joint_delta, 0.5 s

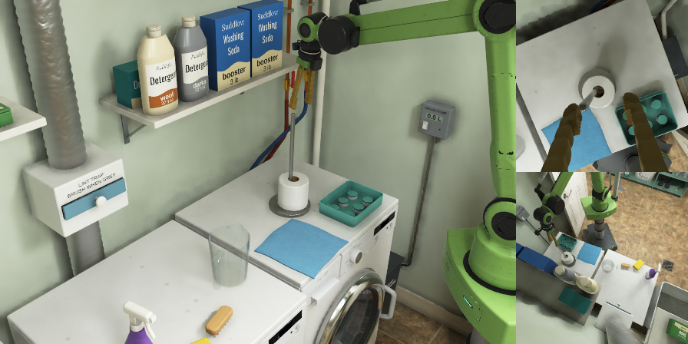R joints 49 16 107 -1 79 6, 521 -546 394, 9 -15 -98, -82 -57 1, 52. Torso joints 331. Camera 787 1057 1076, -7 -86 -50, -100 8 0

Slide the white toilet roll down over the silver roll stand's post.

R493409459499498507543
